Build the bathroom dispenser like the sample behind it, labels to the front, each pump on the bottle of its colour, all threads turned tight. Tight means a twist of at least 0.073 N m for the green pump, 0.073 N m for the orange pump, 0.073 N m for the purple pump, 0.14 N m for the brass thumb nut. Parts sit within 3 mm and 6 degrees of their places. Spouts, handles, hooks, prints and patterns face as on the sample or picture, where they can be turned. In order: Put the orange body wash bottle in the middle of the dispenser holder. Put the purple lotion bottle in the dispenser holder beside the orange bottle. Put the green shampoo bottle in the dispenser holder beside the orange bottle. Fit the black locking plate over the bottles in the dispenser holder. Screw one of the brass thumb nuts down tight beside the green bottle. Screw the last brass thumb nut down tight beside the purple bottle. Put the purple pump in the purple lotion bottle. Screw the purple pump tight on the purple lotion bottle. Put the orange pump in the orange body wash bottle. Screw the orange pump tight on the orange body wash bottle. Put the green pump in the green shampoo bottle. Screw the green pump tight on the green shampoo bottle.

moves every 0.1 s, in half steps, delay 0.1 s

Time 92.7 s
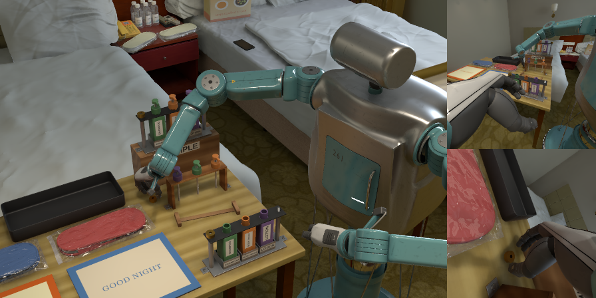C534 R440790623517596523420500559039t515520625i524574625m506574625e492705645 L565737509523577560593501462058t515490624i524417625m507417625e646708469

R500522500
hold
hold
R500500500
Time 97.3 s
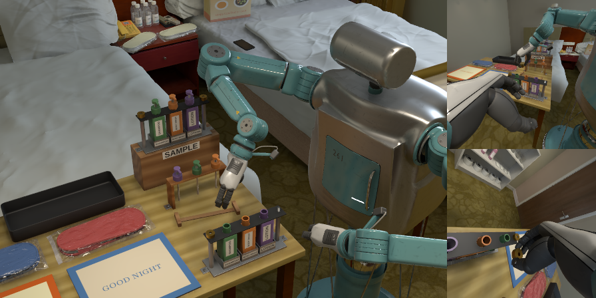C534 R503751564475596511461500408017t515532624i523565625m506564624e494682644 L565737509524577560593501462058t515490624i524417625m507417625e646708469

R564500446500460500500
R564498446500462498500
R564498448500462498500e506492447
R562498448498460498500e508490447
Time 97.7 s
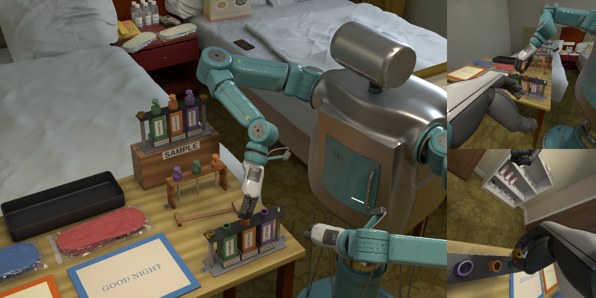C534 R518751551473596503492501400017t514532624i523565625m506564624e494680630 L565737509524577560593501462058t515490624i524417625m507417625e646708469

R556498451498462500500
R551498457500468500500
R539498469500476500500
R526500479500484498500
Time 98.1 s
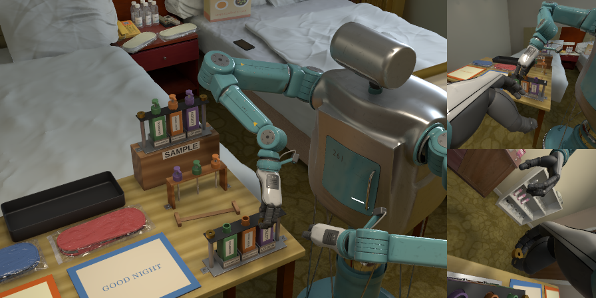C534 R529750541473596496517501402017t514532624i523565625m506564624e496679621 L565737509524577560593501462058t515490624i524417625m507417625e646708468

R513500490
R504500498498498500500
hold
R498500500500500500500
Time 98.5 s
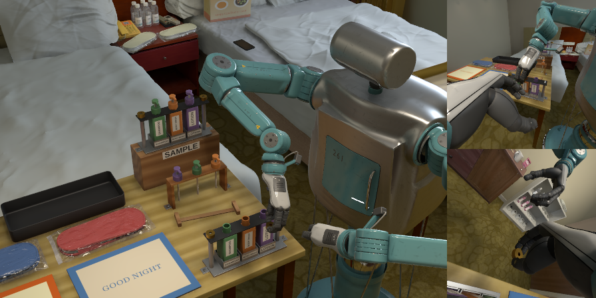C534 R531750539474596494522500403017t514532624i523565625m506564624e496679620 L565737509523577560593501462058t515490624i524417625m507417625e646708469

hold
hold
hold
B497500495
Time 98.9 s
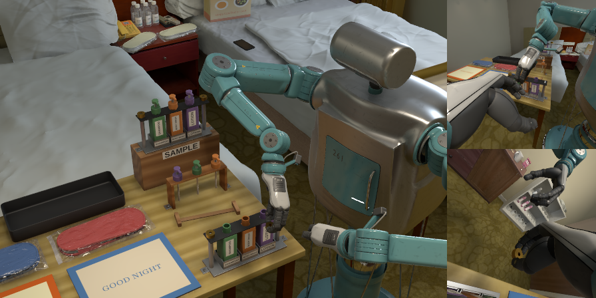C534 R531751539474596494522500403017t514532624i523565625m506564624e496679620 L565737509523577560593501462058t515490624i524417625m507417625e646708469

Ri499491497m499493498 B488501482
B475503464
B465505449
B459506441
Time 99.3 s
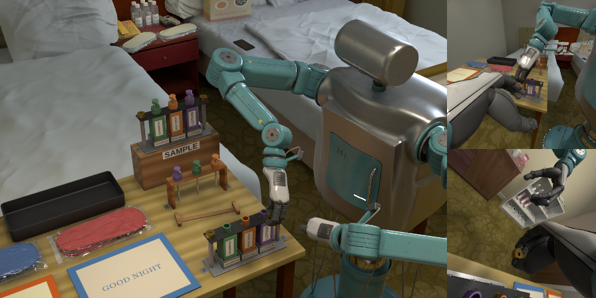C534 R533751552474596497513500401017t514532624i524565625m506564624e507679636 L564737519529576557589501453058t515490624i524417625m507417625e641708471

B460506441
B466505449
R500500498 B476503464
B489501483
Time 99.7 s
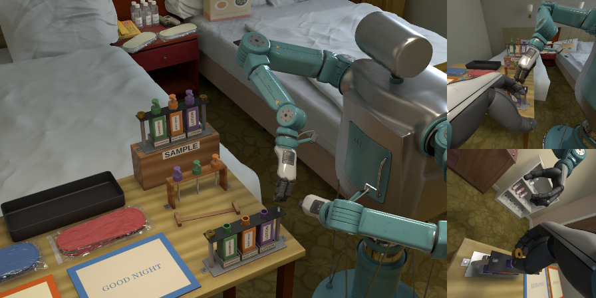C534 R541750573473596500498500400017t514532624i524565625m506564624e527679660 L566737536538577552580501441058t515490624i524417625m507417625e634708476

hold
hold
hold
hold
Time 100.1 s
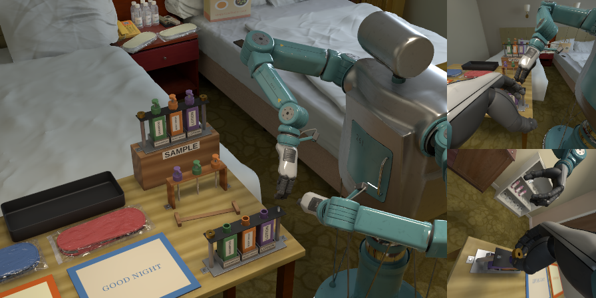C534 R540751573473596501497500400017t514532624i524565625m506564624e527679661 L565737536538577552580501440058t515490624i524417625m507417625e634708476

hold
hold
R500516500
R502532502
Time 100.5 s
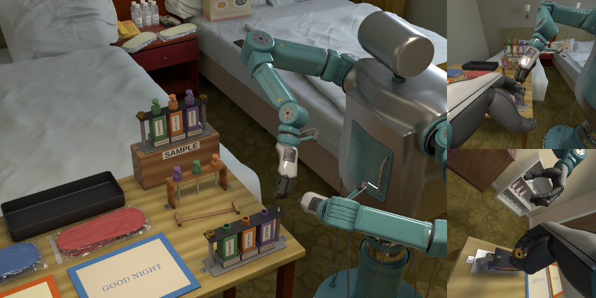C534 R540751573473596501497500400017t514532624i524565625m506564624e527680661 L565737536538577552580501440058t515490624i524417625m507417625e634708476

R500540502
R500534502
R500520500
R500508500
